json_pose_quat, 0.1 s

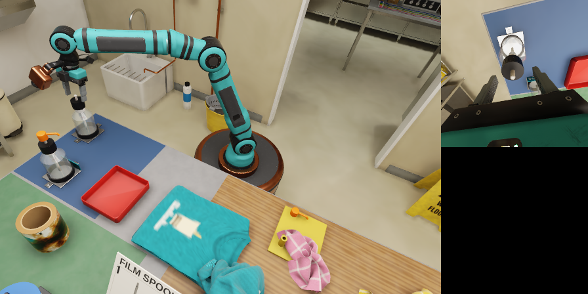R 479 -680 216, 13 -2 -99, 14 99 0, 74. Base. Camera 1221 95 917, -69 -13 -71, -28 96 9
{"arm": {"position": [0.479, -0.680, 0.216], "rotation": [0.068, 0.071, 0.995, -0.006], "gripper": 0.074}, "base": [0.000, 0.000, 0.000]}

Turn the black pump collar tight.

{"arm": {"position": [0.479, -0.682, 0.213], "rotation": [0.018, -0.055, 0.998, 0.001]}}
